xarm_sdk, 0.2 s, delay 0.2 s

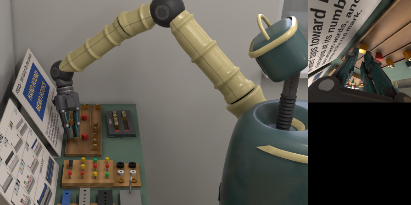R 764 -273 48, -29 37 -89, -79 -61 0, 16. Base. Camera 214 1326 997, 14 -89 -43, -98 -18 5
arm.set_servo_cartesian([764.1, -272.7, 47.7, 179.8, 27.7, -52.6])
arm.set_gripper_position(124)
base.move(0.0, 0.0, 0.0)

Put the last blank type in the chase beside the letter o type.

arm.set_servo_cartesian([764.3, -273.3, 54.4, 179.8, 27.7, -52.6])
arm.set_gripper_position(1)
